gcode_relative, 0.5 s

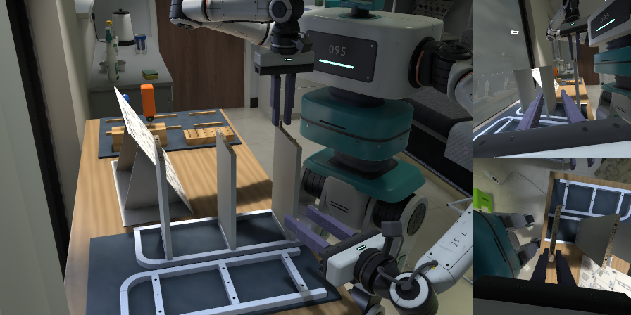R 280 -49 297, 0 0 -100, 88 -47 0, 18. L 456 169 198, -17 -99 0, -99 17 1, 45. Base. Camera 1042 621 675, -61 -67 -43, -74 68 0

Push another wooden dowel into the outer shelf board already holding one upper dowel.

T1 G91 G1 X6.1 Y-2.9 Z15.5
